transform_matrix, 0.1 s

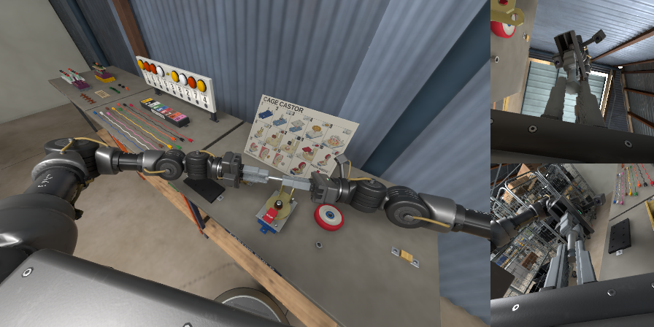R 440 -29 224, 0 100 -1, 87 0 -50, 11. L 440 36 225, 0 -100 1, -1 1 100, 18. Base. Camera 129 19 597, 68 16 -72, 23 -97 0
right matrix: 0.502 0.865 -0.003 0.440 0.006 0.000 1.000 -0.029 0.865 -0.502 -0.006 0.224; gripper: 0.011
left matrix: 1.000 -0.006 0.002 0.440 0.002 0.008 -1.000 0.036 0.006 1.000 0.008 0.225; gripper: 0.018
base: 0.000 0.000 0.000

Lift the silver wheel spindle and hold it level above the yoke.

right matrix: 0.501 0.865 -0.003 0.440 0.006 0.000 1.000 -0.028 0.865 -0.501 -0.005 0.225; gripper: 0.008
left matrix: 1.000 -0.006 0.002 0.441 0.002 0.009 -1.000 0.036 0.006 1.000 0.009 0.226; gripper: 0.010
